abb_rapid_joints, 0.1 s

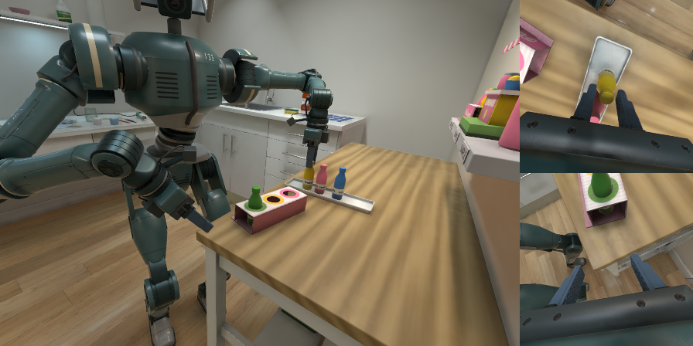R joints 25 42 -35 117 -103 80 -44, 376 -98 62, -1 62 -78, 100 3 1, 74. L joints 106 85 -117 130 -96 81 -109, 319 340 100, 1 0 -100, -43 91 0, 32. Torso joints 359. Base. Camera 795 -276 351, -72 59 -37, 61 79 7
T_ROB_R: MoveAbsJ [25.4,41.6,-35.3,117.1,-102.7,79.9,-43.6], vmax, fine, tool0;
T_ROB_R: g_MoveTo 74.0;
T_ROB_L: MoveAbsJ [105.9,85.2,-116.5,130.3,-96.4,80.8,-109.4], vmax, fine, tool0;
T_ROB_L: g_MoveTo 32.0;
Set_torso [358.6];
Set_base [0.0,0.0,0.0];

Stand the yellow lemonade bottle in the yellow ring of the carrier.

T_ROB_L: g_MoveTo 16.0;
